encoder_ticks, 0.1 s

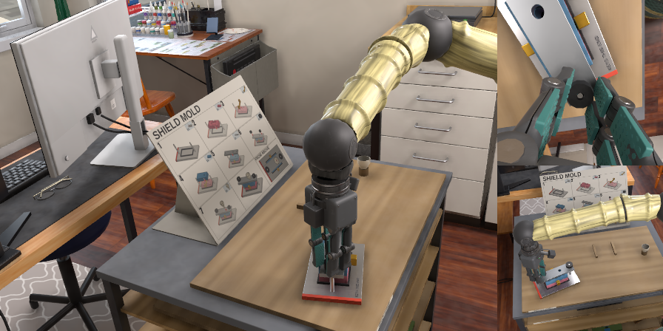R joints 110 -12 83 86 -69 -81 26, 535 400 102, 0 0 -100, -93 36 0, 25. Torso joints 431. Camera 176 1083 698, 55 -70 -46, -81 -58 -9
3300,1910,2993,3023,1259,1127,2344,25,431

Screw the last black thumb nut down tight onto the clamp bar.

3327,1905,2969,3019,1291,1152,2626,0,430
